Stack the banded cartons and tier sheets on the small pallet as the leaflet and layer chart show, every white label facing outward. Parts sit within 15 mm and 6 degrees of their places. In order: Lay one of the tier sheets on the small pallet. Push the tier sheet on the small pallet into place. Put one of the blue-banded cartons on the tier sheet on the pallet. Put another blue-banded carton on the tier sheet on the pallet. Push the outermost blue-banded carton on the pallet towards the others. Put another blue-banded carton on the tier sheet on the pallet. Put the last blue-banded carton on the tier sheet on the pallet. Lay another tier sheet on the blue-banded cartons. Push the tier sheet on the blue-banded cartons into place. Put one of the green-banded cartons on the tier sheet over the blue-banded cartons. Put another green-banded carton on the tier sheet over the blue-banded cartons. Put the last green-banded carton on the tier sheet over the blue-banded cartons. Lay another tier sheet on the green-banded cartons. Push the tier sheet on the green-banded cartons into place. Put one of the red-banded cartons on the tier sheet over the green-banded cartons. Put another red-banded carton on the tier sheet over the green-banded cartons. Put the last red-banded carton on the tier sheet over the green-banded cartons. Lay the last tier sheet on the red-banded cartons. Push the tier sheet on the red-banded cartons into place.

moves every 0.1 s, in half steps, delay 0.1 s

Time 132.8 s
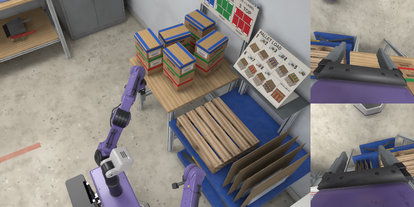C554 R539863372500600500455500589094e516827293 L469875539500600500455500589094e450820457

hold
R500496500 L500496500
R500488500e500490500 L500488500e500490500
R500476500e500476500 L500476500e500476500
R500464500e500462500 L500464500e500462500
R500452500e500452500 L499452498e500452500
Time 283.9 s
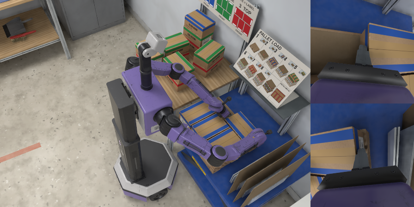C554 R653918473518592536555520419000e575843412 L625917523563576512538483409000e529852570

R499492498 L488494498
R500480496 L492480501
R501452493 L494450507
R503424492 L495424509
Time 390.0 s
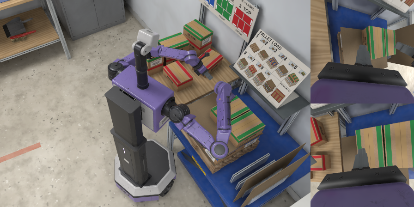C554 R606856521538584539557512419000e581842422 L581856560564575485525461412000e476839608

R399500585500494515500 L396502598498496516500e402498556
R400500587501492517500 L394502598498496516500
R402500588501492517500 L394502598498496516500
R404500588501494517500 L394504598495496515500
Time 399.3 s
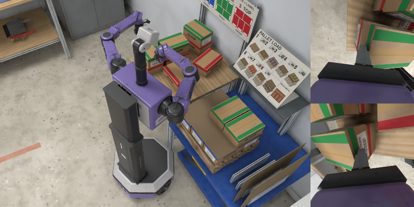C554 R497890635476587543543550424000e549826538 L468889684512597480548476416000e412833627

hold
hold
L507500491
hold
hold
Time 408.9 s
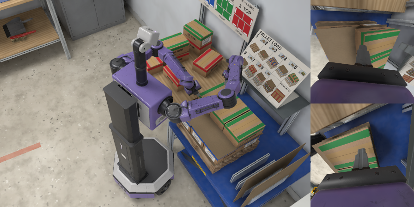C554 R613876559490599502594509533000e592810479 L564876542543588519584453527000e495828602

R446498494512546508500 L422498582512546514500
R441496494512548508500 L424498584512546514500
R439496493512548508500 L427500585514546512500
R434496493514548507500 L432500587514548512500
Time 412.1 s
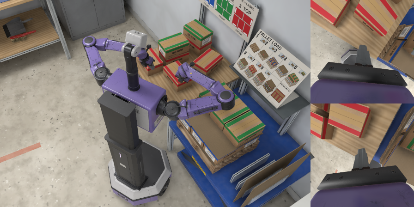C554 R533874571494591541589523461000e589813487 L483875598537591518582478447000e375824595

B468498582
B468498584
B469498583
B470498580
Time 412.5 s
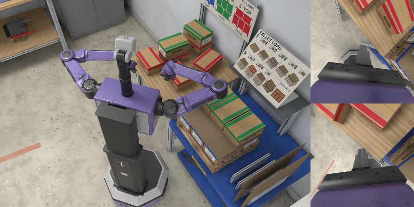C554 R506874574485591539596523483000e581813506 L451875588532591526592477467000e348824560

B472498574
B474498567
B477498559
L503500501 B480499551
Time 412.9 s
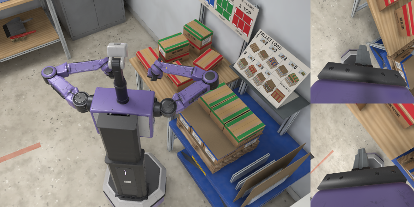C554 R483874571478591535597523503000e571813519 L427875574526591532596477487000e331824527

B485499541
R503500501 L503500501 B489499531
B493499520
L503500503 B498499510
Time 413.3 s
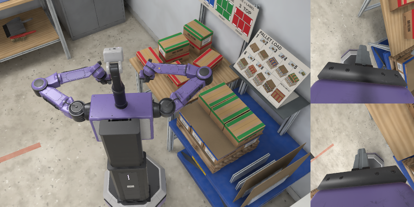C554 R472874568474591532596523513000e566813525 L415874565522591535597477497000e326824512

R503500501 B506499505
B516499507
B528500512
B539500517
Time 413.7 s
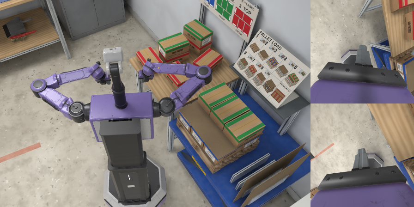C554 R472874571474591532596523514000e565813531 L415874568522591535597478497000e326824517

B548501521
B556501521
B563502523
B568502523
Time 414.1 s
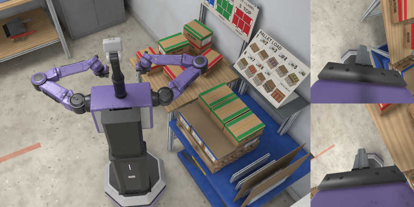C554 R466874593472591531596523518000e560813558 L409874587520591536597478502000e322824533

R499502503 L499502503 B571502524
B572502523
B572502522
B569502521
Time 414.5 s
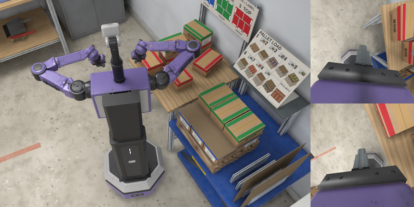C554 R455874623471591529594523524000e551813593 L399875613518591537597478508000e315824554

B565502519
B558502517
R501498497 L501498497 B550502514
B541502510
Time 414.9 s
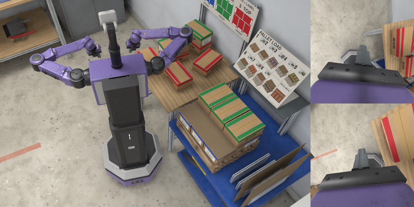C554 R444875648469591527593523529000e542813623 L388875636516591537597478513000e309824571

B531501507
B520501503
hold
hold
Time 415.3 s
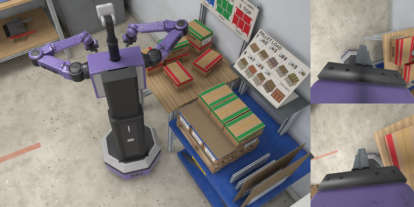C554 R439875660469591526592523531000e539813633 L384875646515591538596477515000e306824578

hold
hold
hold
hold
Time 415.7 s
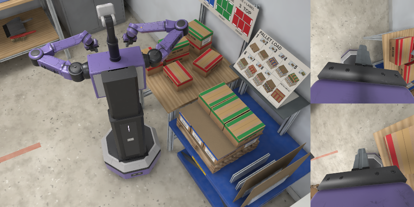C554 R440874659468591527592523531000e539813633 L384874645515591538596478515000e306824578

hold
hold
B500500500
B501500496
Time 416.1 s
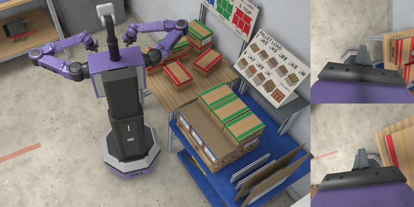C554 R439874659468591527592523531000e539813633 L384874645515591538596478515000e306824578

B502500488
B504500478
L503500501 B506500469
R503500501 B507500460
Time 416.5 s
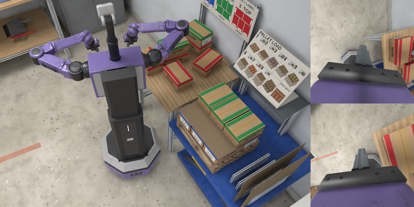C554 R443874660470591528593523527000e543813629 L388874648517591537597477511000e308824586

B509500452
B510499444
R502500499 B512499437
L503500501 B512499431
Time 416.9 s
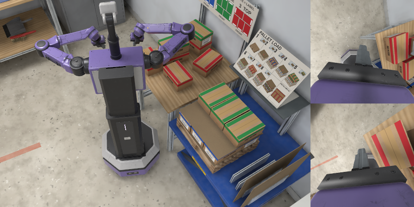C554 R458874662474591532596523514000e554813616 L402874658522591535597477497000e314824609

B514499427
R502500499 B515499421
B516499417
B516499413
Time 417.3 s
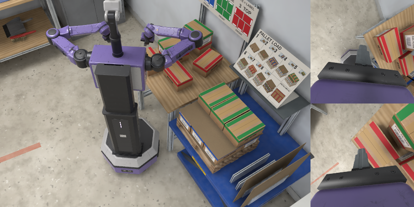C554 R481874660481591537597523494000e565813595 L425874669529591529595477477000e329824640

B516499411
B516498410
B517498410
B517498411
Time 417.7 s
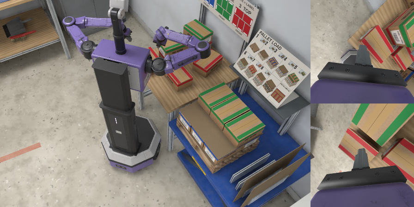C554 R507874652491591540593523470000e572814568 L454874675535591521586478455000e355824670

B516498414
B515499416
B515499421
B514499425
